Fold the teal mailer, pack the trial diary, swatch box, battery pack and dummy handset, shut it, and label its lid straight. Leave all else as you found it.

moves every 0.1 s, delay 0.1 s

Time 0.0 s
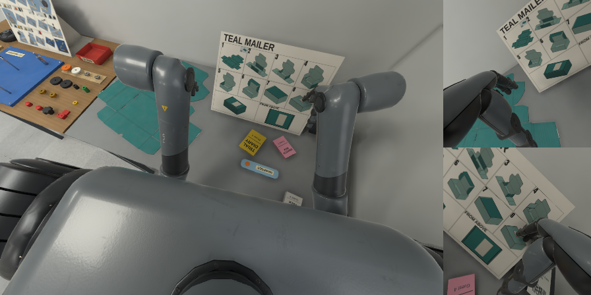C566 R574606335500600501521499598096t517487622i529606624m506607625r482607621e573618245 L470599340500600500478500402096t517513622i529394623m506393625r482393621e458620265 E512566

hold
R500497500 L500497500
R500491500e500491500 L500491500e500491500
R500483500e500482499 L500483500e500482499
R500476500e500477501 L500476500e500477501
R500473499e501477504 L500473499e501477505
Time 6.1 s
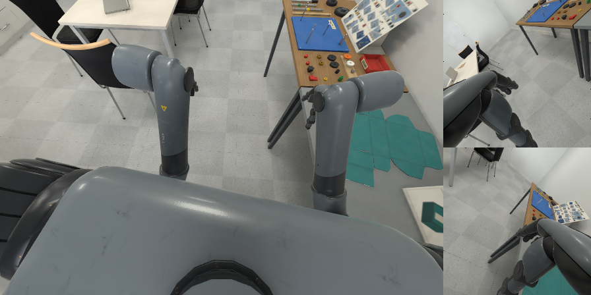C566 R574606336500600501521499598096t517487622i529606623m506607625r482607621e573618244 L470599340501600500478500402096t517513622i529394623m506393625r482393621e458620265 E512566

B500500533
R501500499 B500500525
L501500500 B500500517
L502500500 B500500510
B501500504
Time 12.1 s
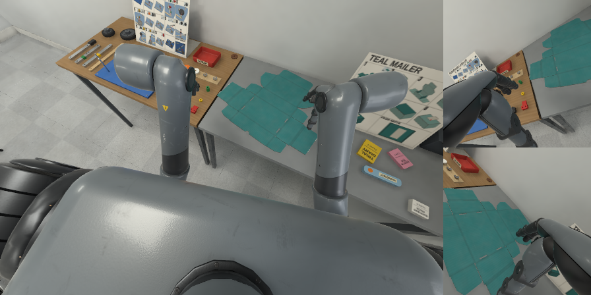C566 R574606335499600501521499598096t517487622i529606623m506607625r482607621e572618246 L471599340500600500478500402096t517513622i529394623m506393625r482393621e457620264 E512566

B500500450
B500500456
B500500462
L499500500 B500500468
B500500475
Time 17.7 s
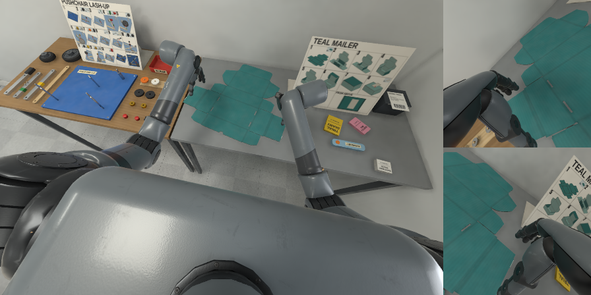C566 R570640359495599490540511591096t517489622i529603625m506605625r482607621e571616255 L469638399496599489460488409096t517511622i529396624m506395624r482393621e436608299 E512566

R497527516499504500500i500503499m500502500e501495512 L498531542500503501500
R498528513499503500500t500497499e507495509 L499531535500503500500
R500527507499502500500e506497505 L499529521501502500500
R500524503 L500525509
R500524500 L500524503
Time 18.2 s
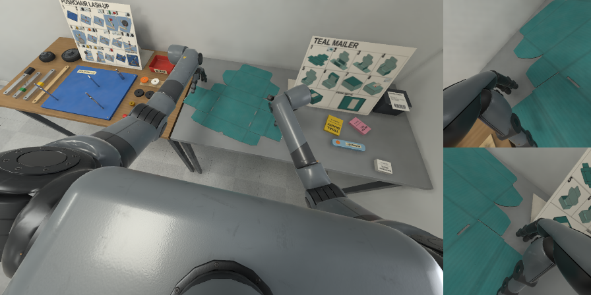C566 R569655366494599487544514588096t517488622i529606624m506607625r482607621e572614260 L468655416494599487456485412096t517513622i529394623m506392625r482393621e444594315 E512566

R499522499 L499522501
R500515499 L500515500
hold
hold
Rm500499501 Lm500501500
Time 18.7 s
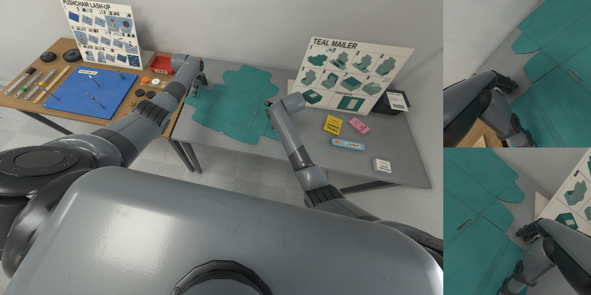C566 R570660367495599490545511589096t517487622i529606624m506608624r482607621e571615261 L468661418494599490456488411096t517513622i529394623m506392624r482393621e447592318 E512566

R500508499 L500506499
R497504492 L497504492
R495501485 L495502483m500500501
R497500482497499502500m500496502 L495501476497499501500
R500500482497498502500m500494502 L497501473497498501500m500504502
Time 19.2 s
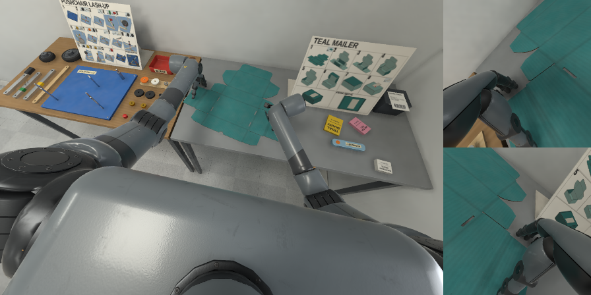C566 R568660362495599489544512589096t517487622i529606624m506611624r482607621e571616256 L467660413494599490456488411096t517513622i529394623m506389624r482393621e443597312 E512566

R503501483498497501500m500494502 L499502473498497500500m500505501
R504502484498497501500m500495501 L500502474498497500500m500505501
R503502484498497501500m500495501 L499502474498497501500
R503502484498497501500 L499503474m500504501
R503502483m500495501 L499503473498498500500
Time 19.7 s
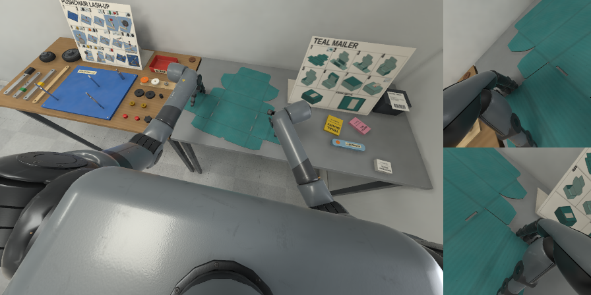C566 R569659354495599488539513591096t517487622i529606623m506608625r482607621e573617249 L466660400495599489461488409096t517513622i529393623m506392625r482393621e438608299 E512566

R503502483499498500500 L500503473498497500500
R503502484499497500500 L500503474498497500500
R503502484498497501500 L499503473498497500500
R503502484498498501500 L499503473
R503502484498498500500 L500503473498498501500m500504501
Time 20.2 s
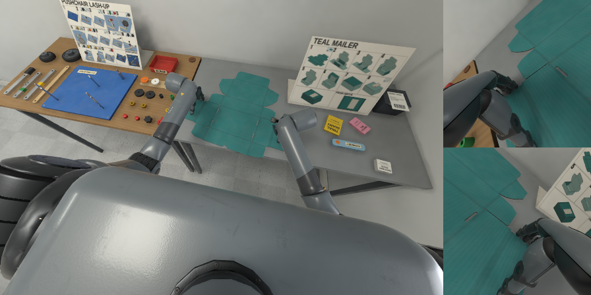C566 R571659346495599488535513593096t517487622i529606623m506606625r482607621e575618241 L466660386496599489465488407096t517513622i529393623m506393625r482393621e435615286 E512566

R504502484498497500500m500497500 L500503473498497501500
R504502484499497501500 L499503474498497500500
R503502483499497501500m500498500 L499503474498498500500
R502501484 L499503473498498501500e492503479
R503501484498498500500 L500503473498497501500e485501480
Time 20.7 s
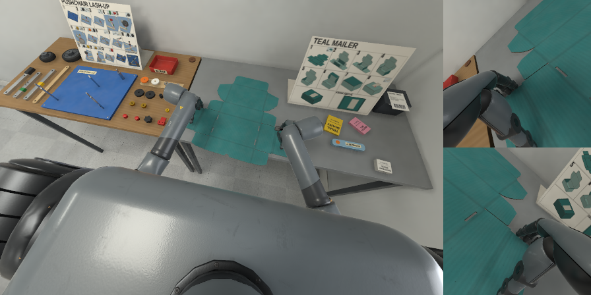C566 R572659338496599488530513594096t517487622i529606623m506606624r482607621e576618232 L465660373496599489469488406096t517513622i529393623m506393625r482393621e434619273 E512566

R503501484498497500500m500499501 L499503473497497500500e488501480
R503501484499497500500 L499503473497497500500m500503500
R503502484499497501500e507496484 L500503473498497500500
R503502484499497501500 L500503473
R503502484499497500500 L499503473498498500500
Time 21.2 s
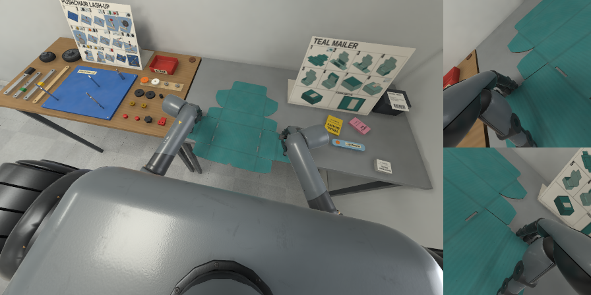C566 R574660330496599488525513596096t517487622i529606623m506608625r482607621e579617224 L465660360497599489475488404096t517513622i529393623m506394624r482393621e429621261 E512566

R503502484498498500500 L499503473498497500500m500502501
R503499486498498500500 L499501476498497501500i500501500
R503487494 L501489488
R503476504 L502478501m500502501
R502481506m500500499 L501481506m500499500
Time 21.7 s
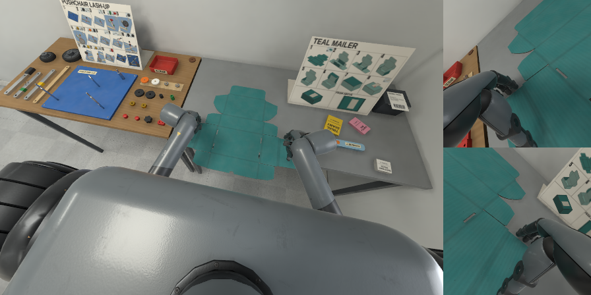C566 R576656325497599487522513597096t517487622i529606623m506605625r482607621e581615218 L465657350497599488478487403096t517513622i529395623m506395625r482393621e429621250 E512566

Rm500501499 L500493503i500499500
Rm500502500 Lm500498499
hold
R501500496501498501500t500497499i500503499m500503499r500502498 L502499499500502499500t500498501i500502501m500502500r500503500
R505500478504488504500t500492495i501508495m500508495r499508495 L513496501501512498500t500492502i499507502m500505500r500505500
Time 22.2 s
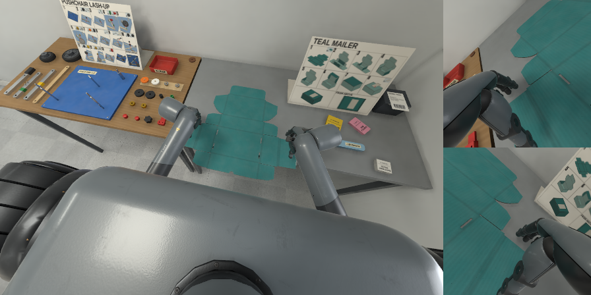C566 R576653326497599487522514597096t517487622i529606623m506607625r482607621e582615220 L465654351497599487478486403096t517513622i529393623m506393624r482393621e429621253 E512566

R509500458508479507500t500486493i501508494m500513491r499509494 L524493501503523498500t500493502i499509501m500506500
R512499446511474508500t500485491i502513491m500516489r499511492 L530490500504528498500t500494501m500505500r500504500
R512499445511473508500t500484488i502517486m500515488r498517487 L530489499504528497500m500505500r500504500
R512500447511473508500t500489491i502515488m500511491 L530490501504528496500r500504500
R510501450511474508500e519446459 L529492502504528496500t500502499
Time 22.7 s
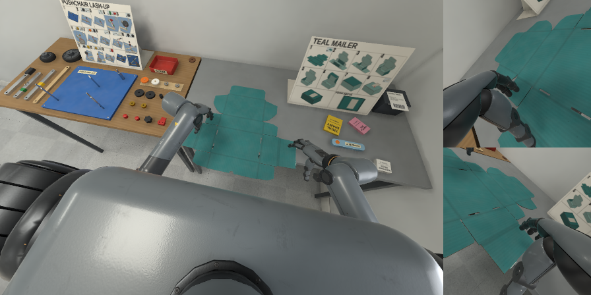C566 R581653303489599500480498598096t517466609i531624611m506627611r480626608e590600194 L479649352497600494438493421086t517505623i528403624m506402624r483401621e425620259 E512566

R503505455513476509500e501465469 L530495501503528497500t500512496
R495510459516477511500e489485478 L531498498502528498500t500510497
R485518466519480513500e478506487 L532502494501528498500t500502500
R475527474523482515500 L533507492500529498500t500491502
R467532481525484516500 L533510491500528499500t500498500i500502500m500501500
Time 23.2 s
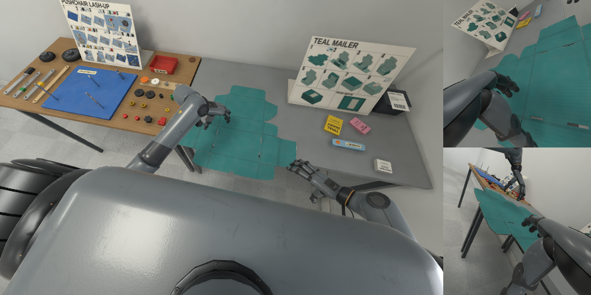C566 R577658282468592521446464576096t517463606i532630606m506631607r480631604e589585178 L496648350500600500407500463093t517512622i528403624m506403624r483402621e422617272 E512566

R463534484526484517500 L534512490500528500500t500488503i499507501m500504500
R463534485526484516500 L533511490500527500500t500496500i500500501m500500501
R462534485526485516500 L533511490499527499500i500498500m500499500
R460532491520488513500 L526511493499521499500t500501499
R457530499513492509500 L516511496500513500500
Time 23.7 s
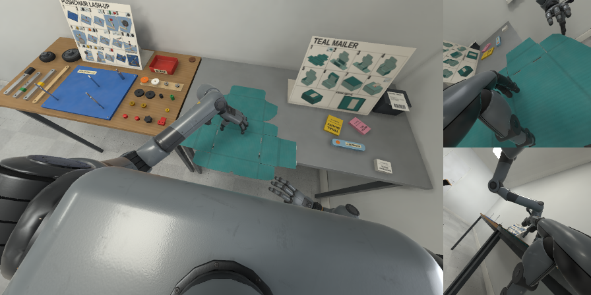C566 R557675274436562546447422531096t517463606i532630606m506631607r480631604e574604187 L513654344500600500401500514082t517503623i528404625m506403625r483402621e428614286 E512566

R454528505506495505500 L507511497500507500500
R453526509 L502510499
R455523513 L500510500
R458520516 L500511500
R466514520 L500512499
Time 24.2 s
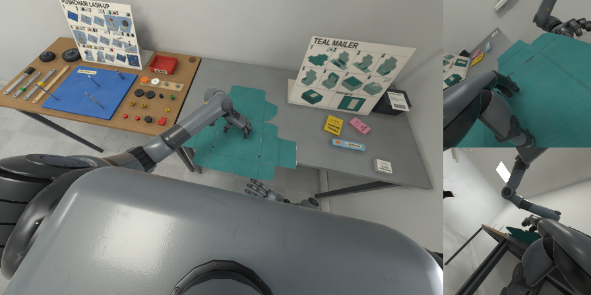C566 R533689279430554547450416521096t517463606i532630606m506631607r480631604e566615201 L517660344500600500403500523084t517504623i528404625m506403624r483402621e432613290 E512566

R475507525e497506517 L500511500
R481502528e502505517 L498514500
R484501529e499505517 L498518500m500498501
R489501522e497504512 L498519500i500499500m500497502
R496501511e498502504
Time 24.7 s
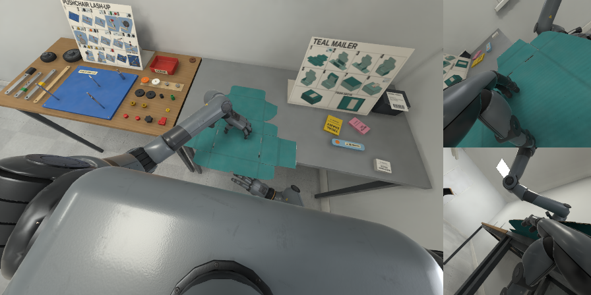C566 R521692293430554546450416521096t517463606i532630606m506631607r480631604e563619213 L518662345502600501403502523083t517505623i528404625m506405623r483402621e433613291 E512566

Re500500499 Lt500498501m500496502
Li500498500m500495502
hold
Lt500497501i500497500m500494503
Lm500493503
R502501504
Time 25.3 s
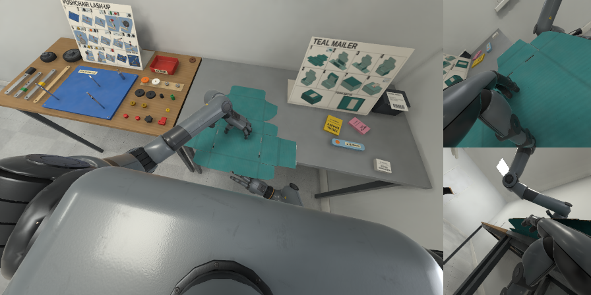C566 R520692294430554546450416521096t517463606i532630606m506631607r480631604e562620214 L518661345502600501403502523084t517505624i528402625m506406624r483402621e433613291 E512566

L497520501i500501499m500491502
R501501504 L497520501t499496500i500501500
Li500501500m500490502
R501501503 Lm500489502
hold
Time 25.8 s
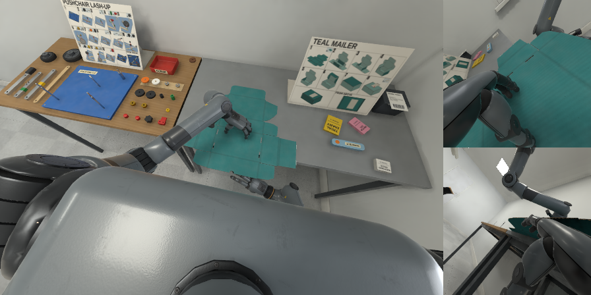C566 R521692295430554546450416521096t517463606i532630606m506631607r480631604e563620215 L518661345503600501403502523084t517505623i528403625m506405624r483402621e433613291 E512566

R502492502498501499500 Lt499495501m500489502
R502480500496501498500 Lm500488502
R504474499492501495500
R505473500489501492500
R507473502489501489500 Lm500487501
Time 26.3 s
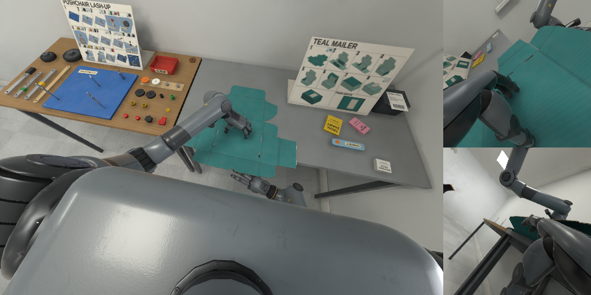C566 R522684293434562542445422529096t517463606i532630606m506631608r480629605e564617206 L518661345503600501403503523083t517504624i528403625m506405625r483402621e433613291 E512566

R508476504490500487500r500502498
R510478508492499485500e526485486 Lm500486501
R512480511495497484500r500503497
R512479511496498484500r500504497 Lm500486500
R511478511496500483500r499505496 Lm500486500
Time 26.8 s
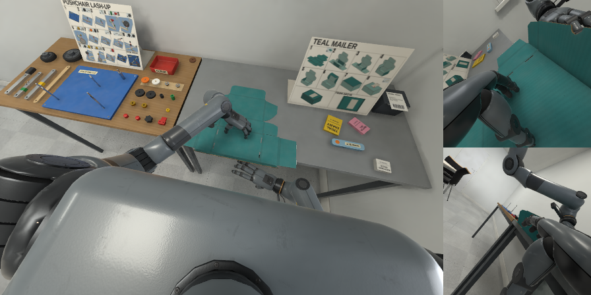C566 R527673294453583530427444538096t517463606i532630606m506631607r480628606e575609195 L518661345503600501403502523083t517503624i528403625m506404625r483402621e433613291 E512566

R509477511496501484500
R509477512494500485500r499506495 Lm500486500
R509479514491500485500 Lt499497500m500486500
R509481516490500486500 Lm500486500
R510483519488500488500
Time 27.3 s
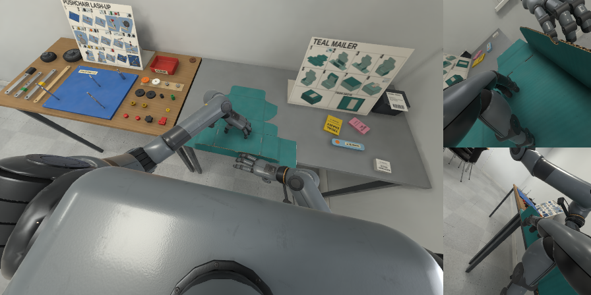C566 R532661298479596519414472542096t517463606i532630606m506631607r480630604e582606195 L518661345502600502403502523083t517503624i528403625m506403624r483402621e433613291 E512566

R510487521486501489500r500504497 Lm500485500
R509493525485502490500 Lt499498500
R508499527484504492500e499516545
R507506527484505493500r500502499
R506511525485504493500r500501500
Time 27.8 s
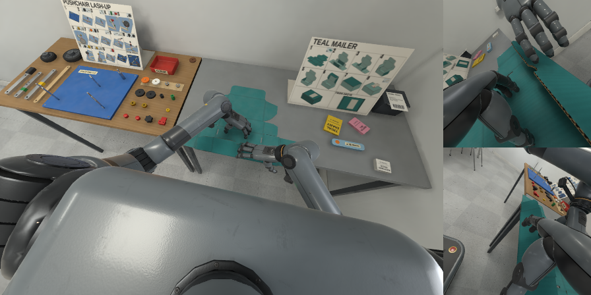C566 R535656306496600495412499548096t517463606i532630606m506631607r479634601e585612214 L517661345503600502403502523083t517503623i528403625m506403624r483402621e433613291 E512566

R506512518489503495500r500500501 Lt499499501
Rr500500501 Lt501499501
R506512510r500500502 Lt502499501m500488501
Rr500499502 Lt503499501
Rr500499503 Lm500489501
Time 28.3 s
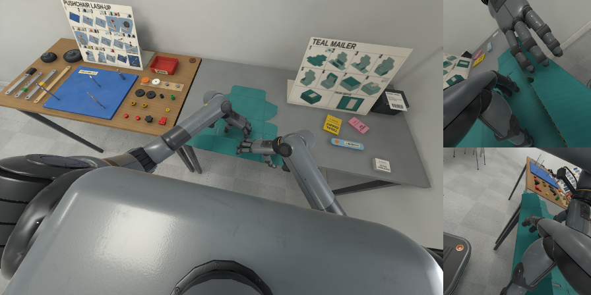C566 R535656310498599488412504547096t517463606i532630606m506631607r479632602e585615224 L518661346503600502403502522085t514503624i528403625m506401624r483402621e433613292 E512566

Lt503500500m500490500
Lt503495501i500503501m500499500
Lt503488501i499507501m500503500
Rr500499502 Lt503481502i499510501m500505501
Lt503483502i499508501m500504501
Lt503485502i500507501
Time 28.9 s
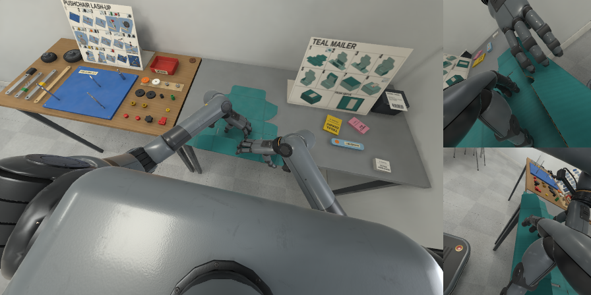C566 R535656310497599489411503546096t517463606i532630606m506631607r479632603e585615224 L518661346503600502403502523084t514504624i528405625m506402624r483402621e433613292 E512566

Lt502488502i500505501m500503501
Rr500498502 Lt502490501m500502501
Lt502491501i500504500
hold
Rr500498503
Lt502493501i500502501
Lt502495501i500501501m500501501
Lt502496501
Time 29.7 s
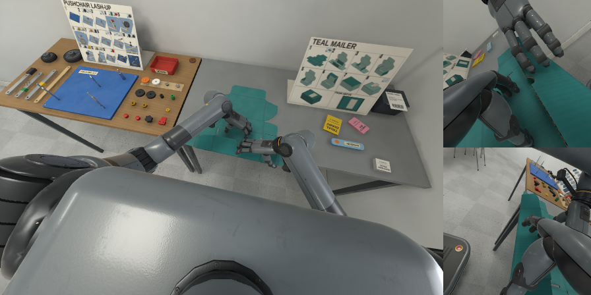C566 R535656310497599489411503546096t517463606i532630606m506631607r479631604e585615224 L518661346502600502403502522083t514503624i528405625m506402624r483402621e433613292 E512566

Lt502497501i500500499
Li500501500
Rr500498502 Lt502496501
Lt502496500
Lt502497500i500499500m500500501
hold
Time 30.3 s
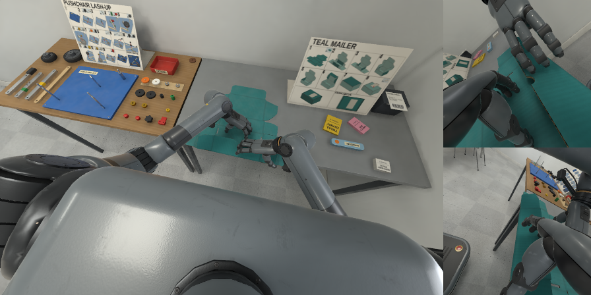C566 R535656310497599489411503546096t517463606i532630606m506631607r479631604e585615224 L518661346502600502403502523083t514503623i528405625m506402624r483402621e433613292 E512566

Rr500498502 Lt502498501
Lm500501501
Rr500497502
Rr500497503 Lt502499500
R506512509 Li500499500
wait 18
Rr500498504
hold
hold
hold
Rr500498502
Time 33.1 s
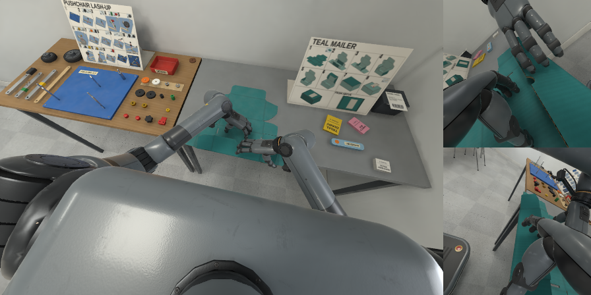C566 R535655311497599489411502546096t517463606i532630606m506631607r480631605e585615224 L518661346503600502403502523083t514504623i528405625m506402624r483402621e433613292 E512566

hold
R506513508t500501501i500498502m500498502r501493505
R505507501497504497500t500506505i499493506m500493506r501489508
R504501491503503500500t500510509i499488510m500488510r502486511
R505500483507501502500t500511508i499488509m500488509r502485511
R507503478509499504500t500511506i499488508m500488508r502485509
R514508477510499505500t500510505i499488508m500488508r501486507
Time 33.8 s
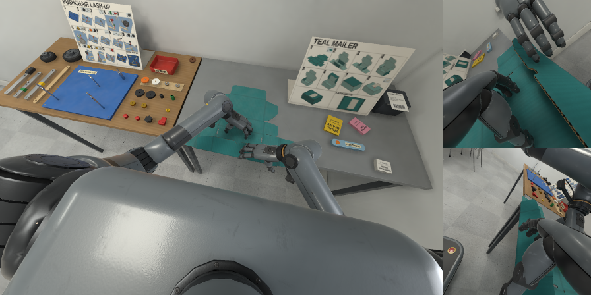C566 R535654304493600500412494546096t517474615i530617617m506618618r481618615e585612213 L518661345502600501403502523084t515504623i528405625m506403624r483402621e433613291 E512566

R521513477511500507500i499489506m500489505r501493504e499478453
R519518480510500509500t500504502i499494503m500495503r501495502
R513521482510501510500t500503501i500497501m500496501
R510523484509501511500t500504502i500499501
R508523485508501512500t500505502r500499500
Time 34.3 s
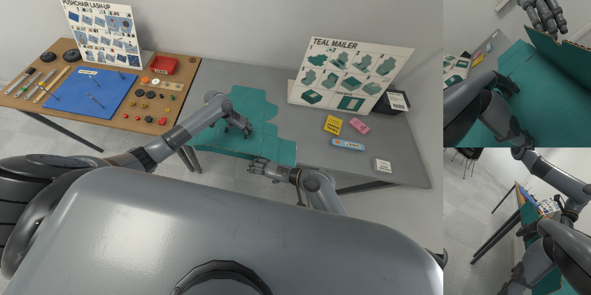C566 R542661293478595521415471543096t517484620i529606623m506606624r482606621e585602192 L518661345502600501403502523084t515504623i528405625m506403624r483402621e433613291 E512566

R506516491506501508500t500506502i500499501m500498501
R503507499502501503500t500501500i500501500m500501500
Rt500504501i500499500m500499500
Rt500499500m500501500
hold
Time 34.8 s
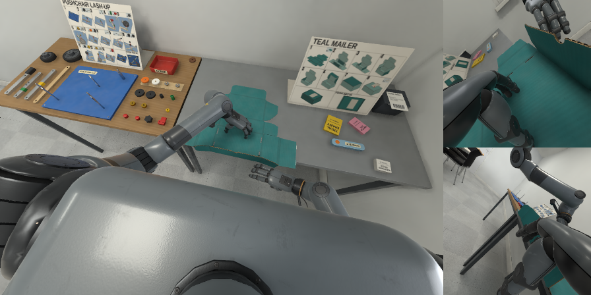C566 R544666289469591528418460541096t517490622i529604624m506605625r482605621e583599187 L518661345502600501403502523084t515504623i528405625m506403624r483402621e433613291 E512566

Rt500499500i500501500
R502501501 Lt502496501i500501500r501507500
R513492495496502501500 L496516498t502485502i500507501m500504501
R528481487491504501500 L496512497t502472501i499515501m500508501
R537475482489505501500 L496507496t503458498i498523500m500512501
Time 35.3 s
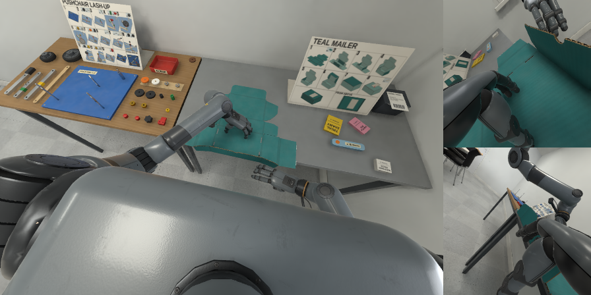C566 R548663287469592525419461545096t517489622i529605624m506606625r482605621e584597185 L518661344502600501403502523083t515503623i528405625m506402624r483409621e433613290 E512566

R538474479488506501500 L496503495t503461497
R538473479488506501500 L498500495t504468493i499519498m500510499r500503500
R537474480488506501500 L498496496t500514500i500500499m500506500r501511500
R534478489488506502500 L499493496500494500500t499526503i501490500m500502501r501507500e498504489
R528483501488508502500 L499494494500484500500t499529503i502484501m500494501r500498500
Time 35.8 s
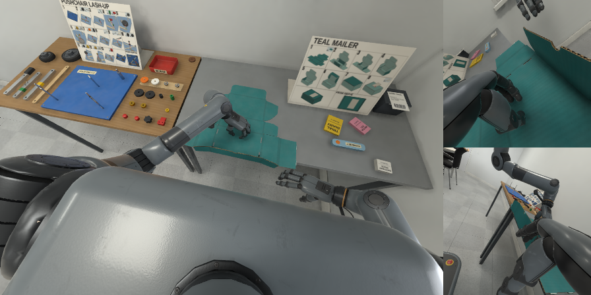C566 R567649274470595508426471560096t517489622i529605624m506606625r482605621e589583176 L516659341500600500402500522034t517472622i526425624m506418624r484416621e431613288 E512566

R523489513488509502500 L500498492501476500500i501490500m500494500
R519493521488510503500 L501500491501470500500
R517495525489510503500 L501501490501468499500
R517495526489510503500 L501500490501467499500e511511455
R516495526489510503500 L500500490501467500500t500501500e512508458
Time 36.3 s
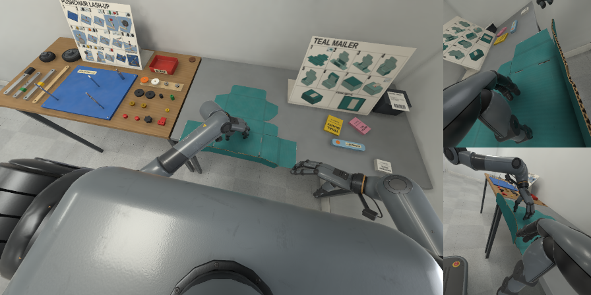C566 R579644283464593493439482577096t517489622i529605624m506606625r482605621e598583183 L516658337501600500404501472065t517494624i527413625m506412625r484412621e430619272 E512566

R516495526490510503500 L500500490501467500500e508505467
R516495526490510502500 L500501491501467500500e503502475
R516495525489510502500 L501501491500468500500e501501484
R516495526489510503500 L501500491501468500500e500500490
R516495527490511503500 L500501491501468500500e500500496
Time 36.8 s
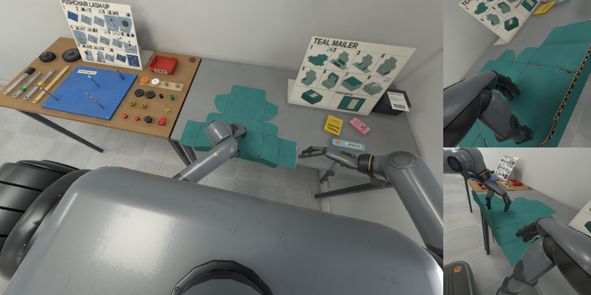C566 R587640296457588482455497589096t517489622i529605624m506606625r482605621e607584197 L516658332501600501438501422066t517495624i527413625m506412625r484412621e434621256 E512566

R511499535488515505500 L500502493501477500500e499500501
R506505544485520507500 L501503497500488500500e498500504
R502509550483522509500 L500504500500496500500
R499510551483523510500 L500504500
R498509545483522513500 L500504499
